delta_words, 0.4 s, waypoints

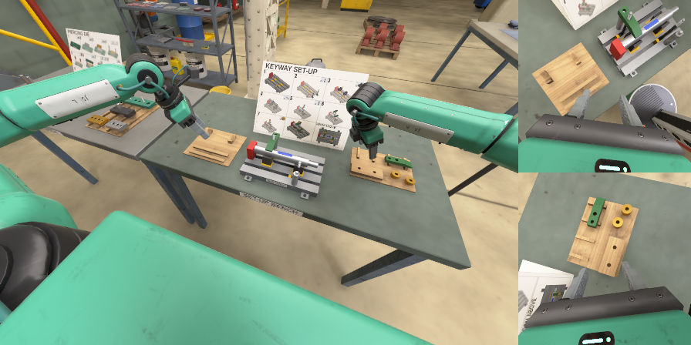R 381 440 465, 47 88 5, 11 0 -99, 65. L -185 370 481, 39 90 18, 41 0 -91, 55. Base. Camera 561, 0 78 63, 100 0 0

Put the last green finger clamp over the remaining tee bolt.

R right 137 down 28 away 43 cw 27 L right 0
